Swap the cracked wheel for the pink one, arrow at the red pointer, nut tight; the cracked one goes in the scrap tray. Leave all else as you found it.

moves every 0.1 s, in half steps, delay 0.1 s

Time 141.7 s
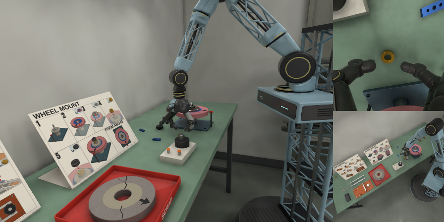C516 R514600508500600500426500567049t500463659i530625657m500535661r470624657e569430516

R500510500t500503499m500497499
R500520498t500505499m500495499
R498526498
R500526498m500496500
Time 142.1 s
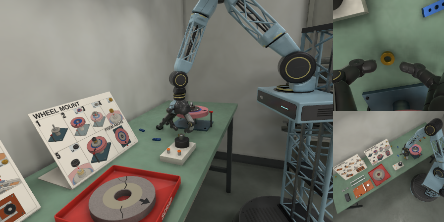C516 R514603507500600500426500567043t500465658i530625657m500532660r470624657e568431515

R500524500502500500500t500503500m500498500
R500522500t500502500
R500514498
R500506500
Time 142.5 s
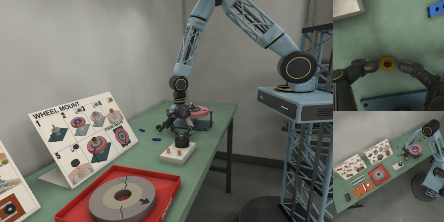C516 R514608507500600500426500567037t500468658i530625657m500529660r470624657e563434514

hold
hold
Rt500501500m500498500
Rt500505500m500495500
R500498500t500508500m500495500
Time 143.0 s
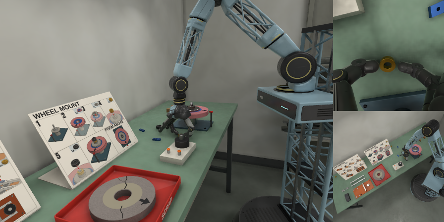C516 R514608507500600500426500567036t500469658i530625657m500528660r470624657e563435514

R500498500t500504500m500495500
Rt500503500m500495500
Rt500500499i500499501m500495498r500499501
Rt500500498i500497502r500497503
Rt500502498i500496503m500494497r500495504
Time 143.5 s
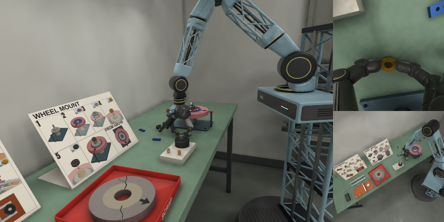C516 R514608507500600501426500567027t500473659i530625657m500524661r470624657e563435514

Ri500496503m500495498r500495504
Ri500496503
Rr500497502
Rt500503499i500497503
hold
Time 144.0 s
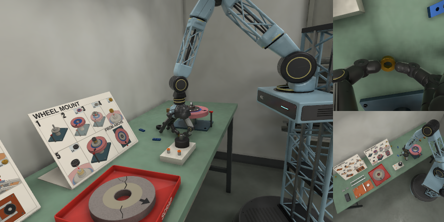C516 R514608507500600500426500567026t500473657i530618662m500522659r470618662e563435514

hold
R500488500
R500474500i500500499
R500456500e533474509
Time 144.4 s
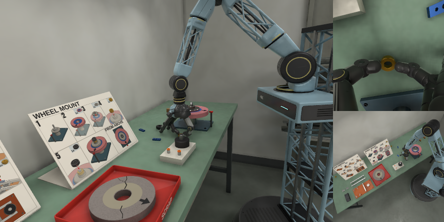C516 R514607507500600501426500567025t500474657i530617663m500522659r470617663e564434514

R500444500t500504499i500499500m500494498r500499501
R500424502i500498501r500498502
R500406500t500505498i500497502m500492497
R500392500t500506498i500497503m500491497r500497502
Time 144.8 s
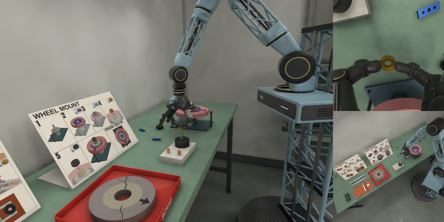C516 R514594507500600501426499567025t500474658i530616664m500522660r470616664e572427515

R503390507m500490496r500497502
R509396523t500507497i500497502r500497502
R519406543t500508497i500496502m500488495r500497502
R532432569t500508496i500496502m500488494r500497502e572472516
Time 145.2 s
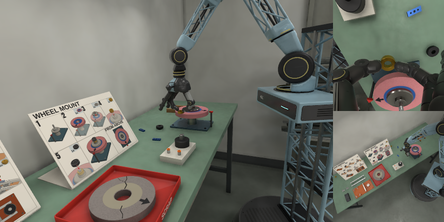C516 R515572510499600501425499567025t500474658i530612667m500522660r470613666e589416512

R539458589t500509496i500497502m500487494r500496502
R545484600i500497503m500486493r500496503
R544494602498500500500i500496503m500485493r500495503
R545500600t500510495i500495503m500484492r500495503
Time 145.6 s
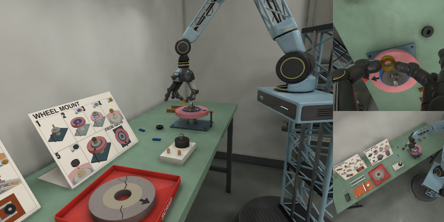C516 R523564528499600500425499567024t500474658i530609669m500522660r470608669e602411516

R545500600r500495503
R538504585t500511494i500495502m500483491r500495503
R530508566i500495503m500482491r500495503
R518520539t500512494i500494503m500481490r500495503
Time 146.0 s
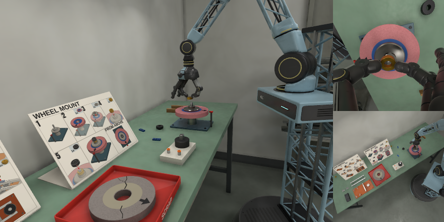C516 R532565547499600500425500567024t500474658i530603672m500522660r470603673e607411522

R508526518
R501520504i500495502r500496502
R500506500
Rm500482491
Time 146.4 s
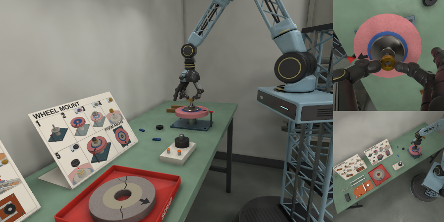C516 R533569551500600500425500566024t500474659i530597675m500522660r470598675e606413526

Rt500511494i500498501r500498501
Rr500498501
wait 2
R500504500
R500508500
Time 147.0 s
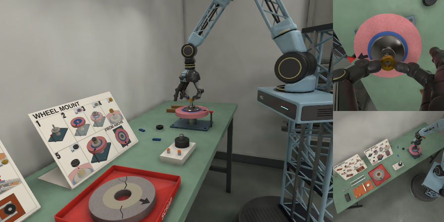C516 R534569551500600500425500567024t500474659i530595676m500522660r470595676e606413525

R500512500
R500512500
R500510500
R500510500e495506513
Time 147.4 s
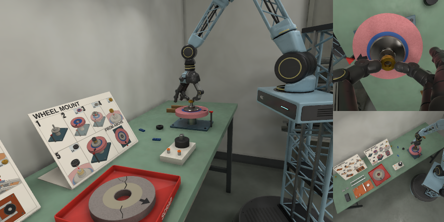C516 R534571551500600500425500567024t500474658i530595676m500522660r470595676e605414526

Re495506513
R500506502
R500498500500500500500
hold
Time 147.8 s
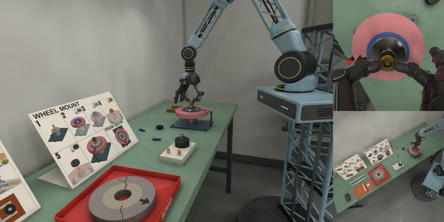C516 R534572551500600500425500567024t500474658i530595676m500521660r470595676e604414528

hold
R500508500
R500518500
R500522500
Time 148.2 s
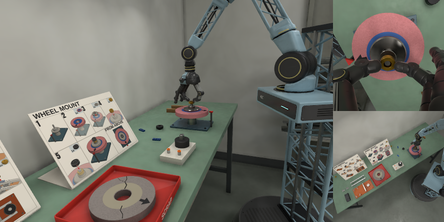C516 R534572551500600500425500567024t500474658i530595676m500521660r470595676e604414528

R500520502m500484492r500499500
hold
R500504502
hold
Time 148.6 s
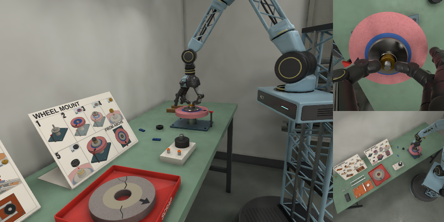C516 R534576551500600500425500567024t500474659i530595676m500521660r470594677e601416530

hold
R500500500
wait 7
Rt500508496m500489495
Rt500502499m500496499
Rt500499500m500501500
hold
Rt500499500m500502500
Rt500498500m500502500
Rt500496500m500504500
Rt500493500i500511494m500507500r500511494
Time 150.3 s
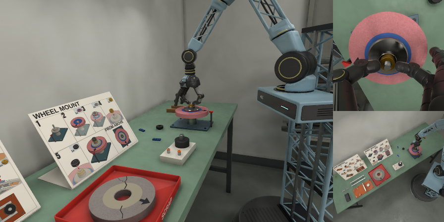C516 R534576551500600500425500567027t500472659i530595676m500523660r470594676e601416530

Rt500491500i500520489m500510500r500519489
Rt500492501i500520489m500510501r500523486
Ri500515490r500519488
Ri500512491r500513491
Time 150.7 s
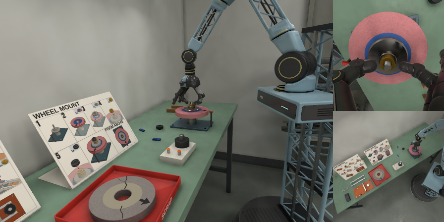C516 R534576551500600500425500567046t500464659i530614666m500533661r470614665e601416530

Ri500509493r500507494
Rr500503497
R500498500i500502498r500502498
R500486500i500501499r500503497
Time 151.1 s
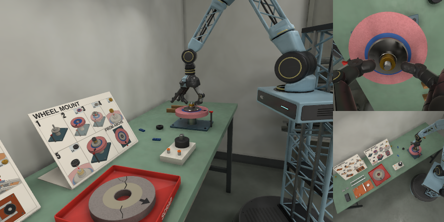C516 R534576551500600500425500567050t500462659i530624658m500535661r470620661e601416530

R498468500r500503497
R494450501i500503497r500505496
R482444498r500503497
R445460491
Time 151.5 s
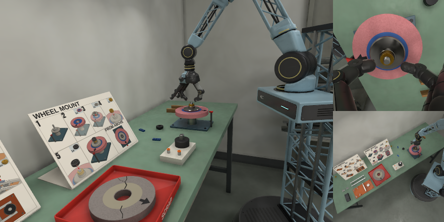C516 R533569551500600500426500567050t500462660i530623659m500535661r470621661e605414527

R405482485r500505496
R383500482r500505496
R381502481e428540520
R386502480e430542519
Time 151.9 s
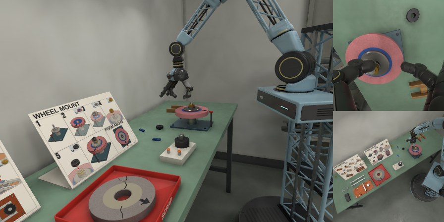C516 R514565548501600500425501567050t500462660i530622659m500535661r470623659e598416527

R388508481
R391528481
R403550484
R433580489
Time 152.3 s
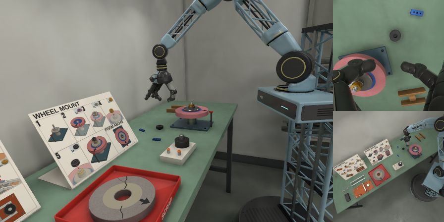C516 R491569544501600499425501567050t500462660i530622659m500535661r470625657e582426530

R461600493i500504496
R486608497e446558521
R498604502e456552521
R504582501e466540513
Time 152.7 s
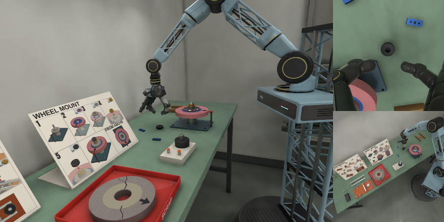C516 R484589543501600499426501567050t500462660i530622659m500535661r470625657e568439533

R502556498e476526505
R502526498e489512502
Re498504502
hold
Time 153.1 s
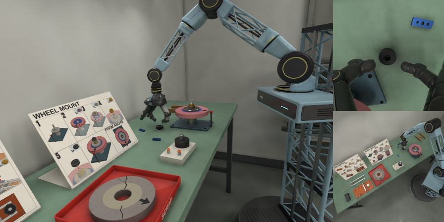C516 R484599542500600500425501567050t500462660i530622659m500535661r470625657e562445535

hold
hold
R500502500t500501499i500503498m500500499
R500512500t500501498i500504496m500499499
R500526500i500502498
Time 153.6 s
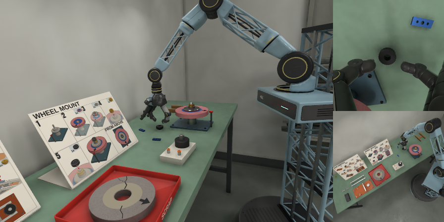C516 R484599543500600500425500567050t500462659i530623659m500535661r470625657e562445535

R500534498
R500534498500502500500
R501530496
R500528498
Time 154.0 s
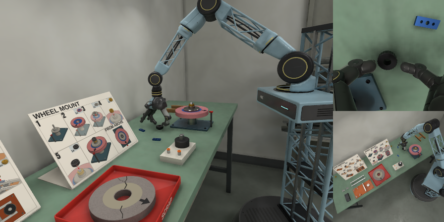C516 R484605542500600500426500567048t500463658i530625657m500535660r470625657e560449536

R500516500
hold
hold
hold
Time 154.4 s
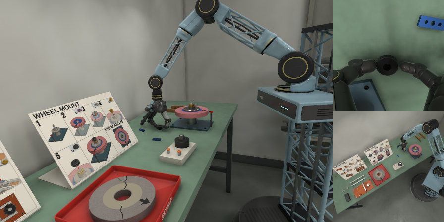C516 R484608542500600500426500567048t500463658i530625657m500534660r470625657e558451536

Rt500501500m500498500
Rt500504500m500495500
Rt500508500m500492500
Rt500510500m500495500
Rt500497501m500495500
Rt500505498i500497502m500490496r500498502
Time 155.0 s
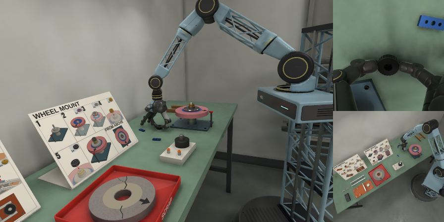C516 R484608542500600500426500567039t500468658i530625657m500530661r470625657e558451536

Rt500511495i500493506m500480490r500495504
Rt500519491i500493506m500474485r500493506
Rt500518492i500492506m500475487r500492506
Ri500492506m500474487r500492506
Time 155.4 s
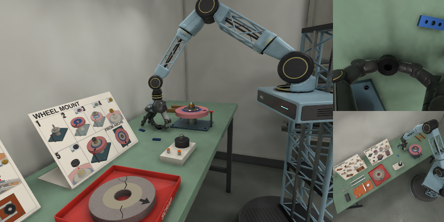C516 R484608542500600500426500567036t500468658i530620661m500528659r470620661e558451536

Rt500517493i500492506r500492506
Ri500492505r500492505
Ri500492505r500492505
Ri500492505r500492505
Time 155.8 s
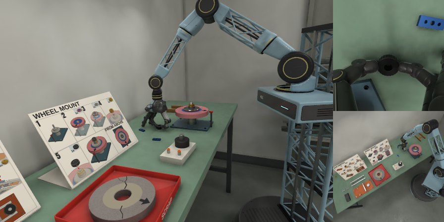C516 R484608542500600500426500567036t500469657i530613666m500528659r470613666e558450536

Ri500492505r500492505
R500502498
Ri500492505r500492505
hold
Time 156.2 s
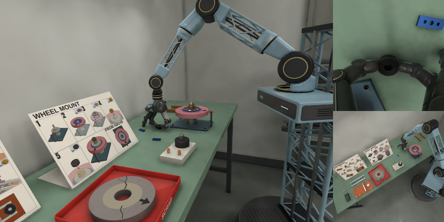C516 R484608542499600501426499567036t500469657i530609669m500528659r470609669e558450535

Ri500492505r500492505
R502502498
R502490498i500492505r500492505
R502474498
